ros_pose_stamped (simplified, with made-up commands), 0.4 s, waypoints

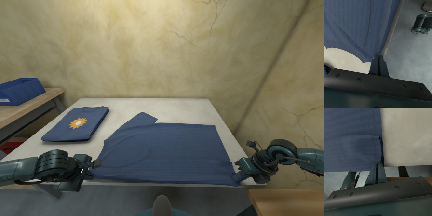R 324 -316 825, 3 25 -97, 1 -97 -25, 3. L 333 307 823, 26 1 -96, -96 0 -26, 3. Base. Head 0 34. Camera 118 0 1325, 82 0 -57, 0 -100 0
right_pose: {position: {x: 0.3241, y: -0.3163, z: 0.8250}, orientation: {x: -0.992, y: -0.004, z: -0.016, w: 0.128}}
right_gripper: {position: 0.0026}
left_pose: {position: {x: 0.3326, y: 0.3073, z: 0.8234}, orientation: {x: -0.701, y: 0.700, z: -0.092, w: 0.096}}
left_gripper: {position: 0.0029}
base: {forward: 0.0000, left: 0.0000, turn_left: 0.000}
head: {pan: 0.001, tilt: 0.601}

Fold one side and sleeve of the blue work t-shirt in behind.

right_pose: {position: {x: 0.3242, y: -0.3184, z: 0.8259}, orientation: {x: -0.992, y: -0.004, z: -0.016, w: 0.128}}
right_gripper: {position: 0.0176}
left_pose: {position: {x: 0.3310, y: 0.3075, z: 0.8236}, orientation: {x: -0.701, y: 0.700, z: -0.091, w: 0.096}}
left_gripper: {position: 0.0129}
base: {forward: 0.0001, left: 0.0000, turn_left: 0.000}
